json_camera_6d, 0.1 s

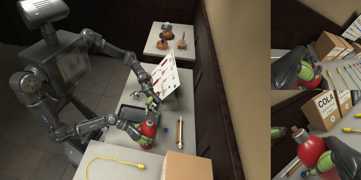R 79 238 911, 85 7 52, 34 67 -66, 89, tips 15 -3 125, 20 105 123, 4 99 127, -13 101 123, -28 105 101. L 86 133 835, -31 91 -28, -95 -27 17, 14, tips 15 -26 124, 15 -67 126, 6 -43 74, -10 -40 66, -21 -39 60. Base. Camera 966, 1 -69 -72
{"right": {"position": [0.079, 0.238, 0.911], "rotation": [0.394, -0.735, -0.551, 0.341, 0.674, -0.655], "gripper": 0.089, "thumb": [0.015, -0.003, 0.125], "index": [0.020, 0.105, 0.123], "middle": [0.004, 0.099, 0.127], "ring": [-0.013, 0.101, 0.123], "little": [-0.028, 0.105, 0.101]}, "left": {"position": [0.086, 0.133, 0.835], "rotation": [-0.081, -0.322, -0.943, -0.946, -0.272, 0.174], "gripper": 0.014, "thumb": [0.015, -0.026, 0.124], "index": [0.015, -0.067, 0.126], "middle": [0.006, -0.043, 0.074], "ring": [-0.010, -0.040, 0.066], "little": [-0.021, -0.039, 0.060]}, "base": [0.000, 0.000, 0.000]}

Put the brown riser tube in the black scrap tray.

{"right": {"position": [0.079, 0.238, 0.911], "rotation": [0.398, -0.733, -0.552, 0.342, 0.677, -0.652], "gripper": 0.074, "thumb": [0.014, 0.028, 0.126], "index": [0.021, 0.098, 0.125], "middle": [0.003, 0.079, 0.126], "ring": [-0.013, 0.090, 0.124], "little": [-0.028, 0.105, 0.101]}, "left": {"position": [0.082, 0.149, 0.831], "rotation": [-0.082, -0.321, -0.944, -0.946, -0.274, 0.175], "gripper": 0.014, "thumb": [0.015, -0.026, 0.124], "index": [0.015, -0.067, 0.126], "middle": [0.006, -0.043, 0.075], "ring": [-0.010, -0.040, 0.066], "little": [-0.021, -0.039, 0.060]}, "base": [0.000, 0.000, 0.000]}
